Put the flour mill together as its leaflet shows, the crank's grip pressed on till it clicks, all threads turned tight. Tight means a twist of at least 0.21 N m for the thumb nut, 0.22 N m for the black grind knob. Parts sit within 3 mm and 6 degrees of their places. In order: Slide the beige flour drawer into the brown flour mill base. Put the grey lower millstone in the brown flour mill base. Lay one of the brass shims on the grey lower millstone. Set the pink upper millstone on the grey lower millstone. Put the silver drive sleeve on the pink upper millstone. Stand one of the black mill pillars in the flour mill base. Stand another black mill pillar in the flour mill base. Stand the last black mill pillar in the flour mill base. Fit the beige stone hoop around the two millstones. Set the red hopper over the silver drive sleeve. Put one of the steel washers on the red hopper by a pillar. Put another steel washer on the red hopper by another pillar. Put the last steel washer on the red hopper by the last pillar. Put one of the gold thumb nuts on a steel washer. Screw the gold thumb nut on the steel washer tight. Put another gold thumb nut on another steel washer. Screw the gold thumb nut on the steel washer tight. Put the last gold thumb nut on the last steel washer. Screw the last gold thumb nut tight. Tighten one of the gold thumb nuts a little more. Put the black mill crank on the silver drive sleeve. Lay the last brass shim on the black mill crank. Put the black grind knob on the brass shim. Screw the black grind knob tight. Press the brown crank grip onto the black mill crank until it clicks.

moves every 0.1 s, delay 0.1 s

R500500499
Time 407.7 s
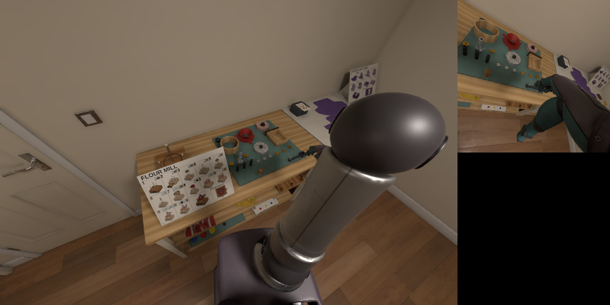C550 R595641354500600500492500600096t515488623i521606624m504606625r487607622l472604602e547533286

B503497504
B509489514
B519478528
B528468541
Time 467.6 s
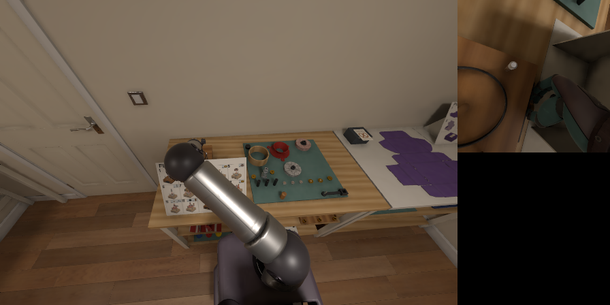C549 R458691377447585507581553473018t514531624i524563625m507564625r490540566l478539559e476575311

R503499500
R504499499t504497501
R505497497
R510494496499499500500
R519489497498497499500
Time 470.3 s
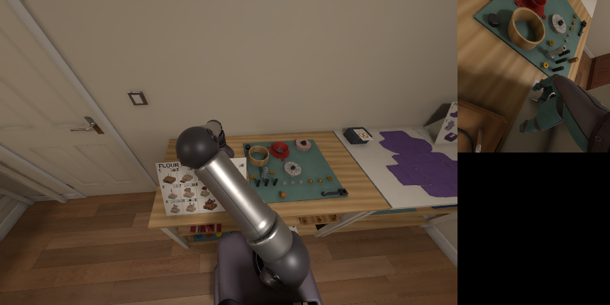C549 R495669384466593489594534497059t515497625i519599626m505544588r490540566l478539559e486563312

Rm501499492
Rm500500497
hold
hold
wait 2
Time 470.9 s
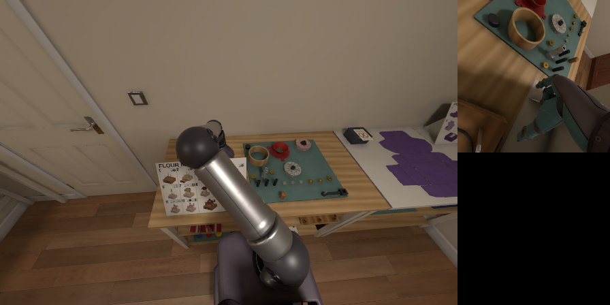C549 R495669384466593489594534497072t515488623i515605624m506544574r490540566l478539559e486563312

hold
R514498506502498499500t500504501i500496501
R527497514504495498500t500517502i500483502
R544497524506493496500
R554497529508491496500t500513500i500487500
R560498530509489495500t500510500i500490500
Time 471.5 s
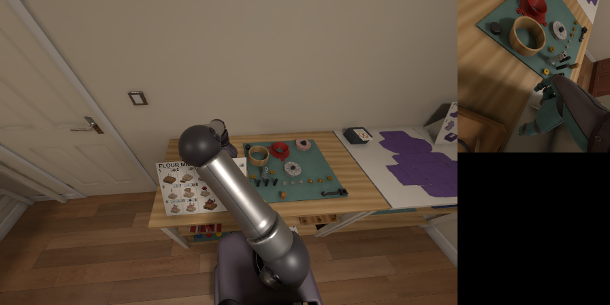C549 R502668388468594491595533502052t515501625i515591626m506544574r490540566l478539559e488562314

R563497528509488495500t500511500i500489500
R566497522510488495500t500513500i500488500
R568497516510488496500t500511500i500494500
R570497507511488497500t500502500i500495500
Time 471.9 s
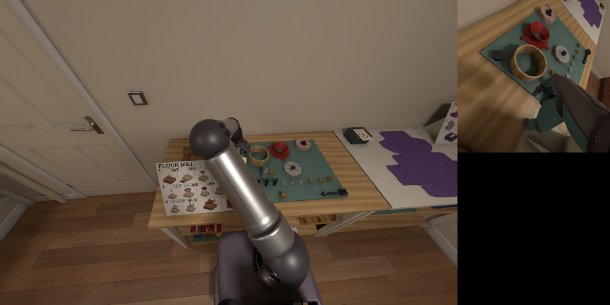C549 R524668398474597497595526519030t515516625i515577626m506544574r490540566l478539559e495561320

R571497500511488498500t500502500
R571498492512488498500t500499500
R571498488512488498500t500506499i500493499m500500499r500500499
R571498486512488498500t500503499i500497499m501500500r500499500
